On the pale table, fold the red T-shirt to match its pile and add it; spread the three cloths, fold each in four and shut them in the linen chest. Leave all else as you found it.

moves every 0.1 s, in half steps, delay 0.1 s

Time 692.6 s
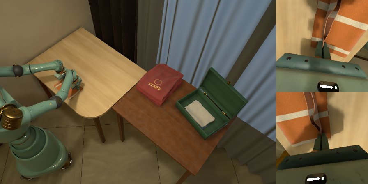C558 R379898515505600506560493580003e363830442 L347898538505600505441506420003e276835514

R504496502502498498509 L502498504502500498509
R506496506504498498504 L504494506504500498509
R506496508504500496500 L506492508506500496500
R509494514506500494500 L509492514508500494500
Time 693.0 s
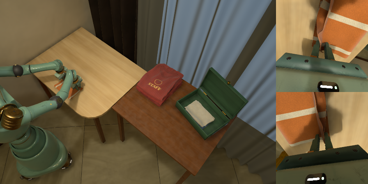C558 R380898516506600507559491580017e364830441 L348898539506600507441510420017e275836514

R515494521510500492500 L515494521510500492500
R519492525512500489508 L519494525512500489508
R515486519510502492500 L515488519512502491500
R506476510508504494510 L506478510508504494510
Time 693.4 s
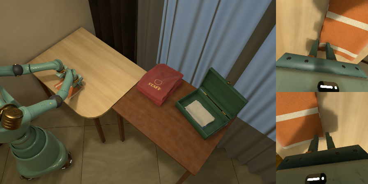C558 R383897520512598514558482579025e364828443 L351896544513598514442519421025e275835515

R500458500508504496500 L500460500506504496500
R498446496506504498505 L496448496504504498505
R498448494 L496450494504504498500
R498460496502502500500 L496460498
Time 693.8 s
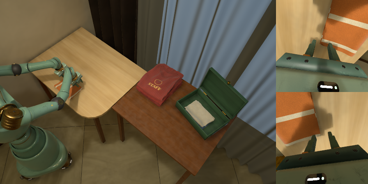C558 R383886520515597518560476576040e368830438 L351886544516597518440525424040e272836517

R498478498500502500500 L498478498
hold
hold
hold
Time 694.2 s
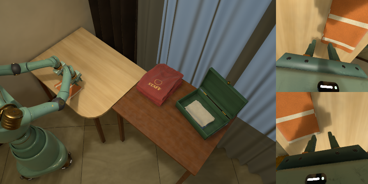C558 R383883520516597518561476576040e368829438 L351884544516597518440525424040e271835518

hold
R500498498
R492498490502500498505 L494498490500502500505
R479498475 L481498477502502498500
R462500454504502496512 L464500458506500496517
R445500433508502494500 L449500440508502496500
